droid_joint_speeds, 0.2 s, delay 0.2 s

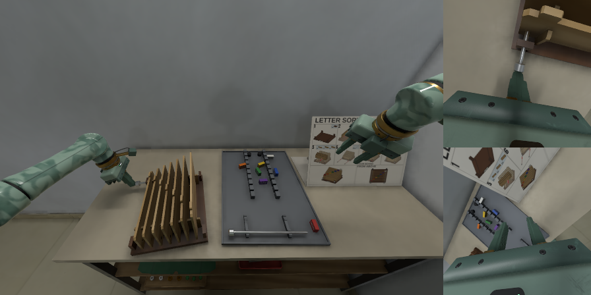R joints 110 72 -92 110 -126 97 -132, 512 -379 1036, 34 0 -94, -60 -77 -22, 40. L joints 67 48 -62 65 111 -96 -41, 570 374 825, 4 -23 -97, -99 -16 0, 0. Torso joints 294. Base. Head 0 39. Camera 169 0 1341, 78 0 -63, 0 -100 0

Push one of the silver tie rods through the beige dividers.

[0.00, 0.00, 0.00, 0.00, 0.00, 0.00, 0.00, 0.64, 0.00, -0.02, -0.01, 0.02, -0.02, 0.01, 0.04, 1.00, 0.000, 0.000, 0.000, 0.00, 0.00, 0.00]
